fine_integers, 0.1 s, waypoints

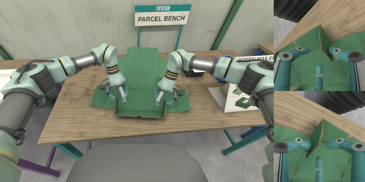R 484 -125 68, -34 23 -91, 14 97 19, 43, tips 0 -30 133, 26 14 133, -26 14 133. L 503 81 83, -36 -20 -91, -1 98 -21, 55, tips 0 35 146, 31 -18 147, -30 -18 147. Base. Head 0 48. Camera 106 0 590, 66 0 -75, 0 -100 0
48432,-12486,6796,-1459,-27640,-3082,4298,0,-2953,13272,2581,1427,13293,-2576,1423,13294,50284,8127,8284,-336,-27616,2960,5482,0,3547,14627,3093,-1799,14673,-3016,-1772,14665,0,0,0,-3,8380

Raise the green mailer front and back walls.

48303,-8334,6564,-1442,-27597,-4016,4317,0,-3024,13312,2603,1430,13304,-2603,1430,13305,49294,4114,8111,-97,-27894,5235,5515,0,3546,14628,3119,-1818,14616,-3035,-1820,14605,23,-30,-2,62,8388
